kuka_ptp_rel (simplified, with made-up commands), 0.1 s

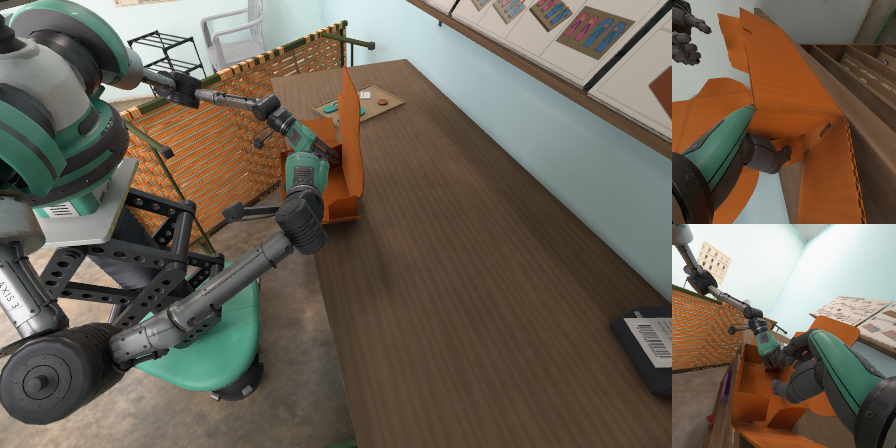R joints 36 51 -25 99 124 -65 -59, 479 -129 967, 0 63 -78, 22 76 61, 31, tips 15 24 124, 21 70 125, 4 70 125, -12 71 122, -28 73 109. L joints 37 43 -46 106 48 -36 -59, 573 91 838, 76 2 -65, -5 100 -2, 0, tips 14 -40 121, 23 -56 120, 3 -53 115, -15 -80 123, -28 -83 109. Torso joints 232. Base. Camera 476 -617 1369, 10 66 -75, 98 -20 -4

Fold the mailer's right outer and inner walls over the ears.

R: PTP_REL {A1 1.36, A2 0.94, A3 -2.12, A4 2.72, A5 -5.57, A6 1.63, A7 1.25}
R: GRIP(31.5)
